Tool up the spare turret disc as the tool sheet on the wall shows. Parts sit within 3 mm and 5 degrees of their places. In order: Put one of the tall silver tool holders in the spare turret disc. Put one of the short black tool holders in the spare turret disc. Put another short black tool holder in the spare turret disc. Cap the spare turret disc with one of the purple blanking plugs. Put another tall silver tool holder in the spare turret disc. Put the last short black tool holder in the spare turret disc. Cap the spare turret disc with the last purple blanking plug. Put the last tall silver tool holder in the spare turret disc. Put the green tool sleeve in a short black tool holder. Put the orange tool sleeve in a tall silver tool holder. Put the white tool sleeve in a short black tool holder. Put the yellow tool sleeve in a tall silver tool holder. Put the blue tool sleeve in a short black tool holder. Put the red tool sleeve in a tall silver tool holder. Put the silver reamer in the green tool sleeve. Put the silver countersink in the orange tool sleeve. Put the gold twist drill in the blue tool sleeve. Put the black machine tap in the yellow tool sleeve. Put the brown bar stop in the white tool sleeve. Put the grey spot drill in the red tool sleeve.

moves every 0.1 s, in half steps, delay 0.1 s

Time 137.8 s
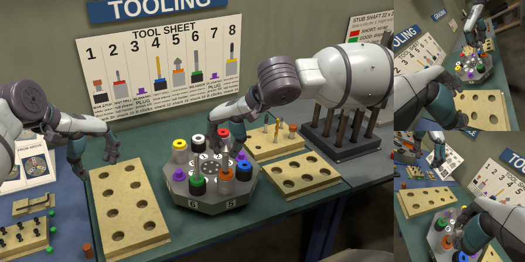C535 R516634423502600500422501562022t522538653i534580654m509579655e652581418 L436626402499600501441500420056t521480653i534404655m509404655e406578272

R500498500
hold
R501500502
R503502503
R505504502
R504504500
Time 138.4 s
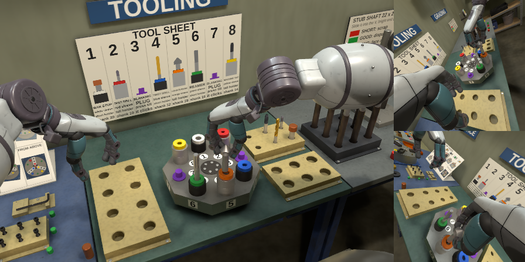C535 R516635423502600500422501562022t522538653i534580654m509579655e652582418 L436627402499600501441500420056t521480653i534404655m509404655e406578272

R503506501
R501506502
R500508500
R500506500
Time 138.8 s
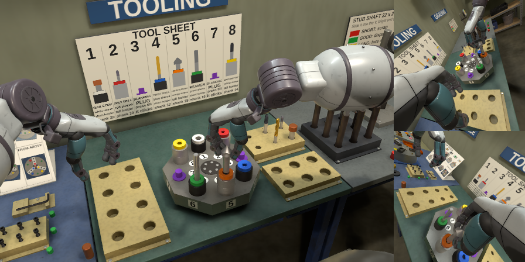C535 R516636424502600500422501562022t522538653i534580654m509579655e653583418 L436626402499600501441500420056t521480653i534404655m509404655e406578272

R500506500
R500504500
hold
hold
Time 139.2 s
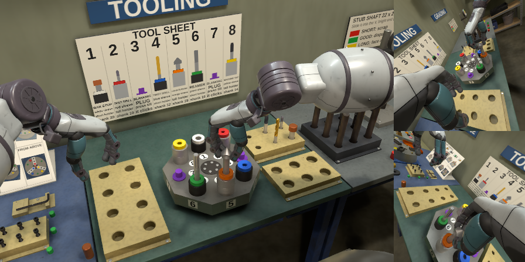C535 R516638424502600500422501562022t522538653i534580654m509579655e653583418 L436626402499600501441500420056t521480653i534404655m509404655e406578272

hold
R500506500
R500514500502500499500
R501524497
R499526498
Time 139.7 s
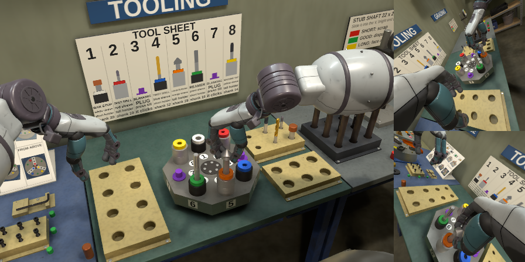C535 R516639424502600501422501562022t522538653i534580654m509579655e653585418 L436626402499600501441500420056t521480653i534404655m509404655e406578272

R500528500499500498500e496508500
R500524500e496506500
R500516500e502504499
R502514499t501518495i499491498m499490496e502506499
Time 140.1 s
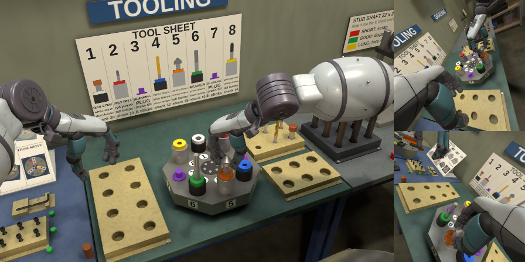C535 R516645423503600500422502562022t522538653i534580654m509579655e652587417 L436626402499600501441500420056t521480653i534404655m509404655e406578272

R502508499t500506499i500497500m500496499
R500506500t500499500i500501500m500501500
hold
Rm500501500
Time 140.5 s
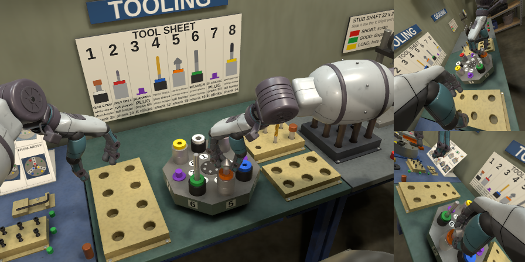C535 R516646423503600501422502562025t522536653i534581655m509581655e652587417 L436626402499600501441500420056t521480653i534404655m509404655e406578272

Rt500500499i500501500
Rt500498500i500503500m500503500
Rt500496500i500505500m500505500
R502498499
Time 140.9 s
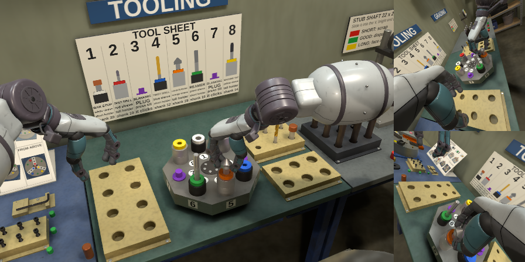C535 R516647423503600500422502562029t522534653i534584655m509583655e652587417 L436627402499600501441500420056t521480653i534404655m509404655e406578272

R500480500t500497500i500501500
R500458500
R498426501m500499499e500460504
R501406504t500501500i500499500m500498499e501448504
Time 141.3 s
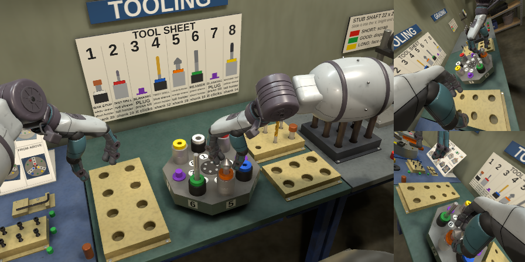C535 R517641423503600500422502562035t522531653i534586655m509586655e652584418 L436626402499600501441500420056t521480653i534404655m509404655e406578272

R520412527t500504500i500496500m500495500e523452498
R546442556501500502500i500495500e545470488
R565480583t500503500i500495500m500495500e565490480
R572504593501500502500t500503500i500495500m500495500e570502476
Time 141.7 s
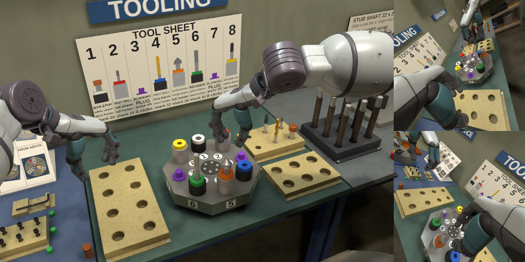C535 R522626431502600501422501562027t522534653i534581655m509582655e660576416 L435627402499600501441500420056t521480653i534404655m509404655e406578272

R573524595501500502500e568510475
R572528591t500503500
R570526591503500503500i499498499m500498499
R572526591t499499500i500499500m499500500
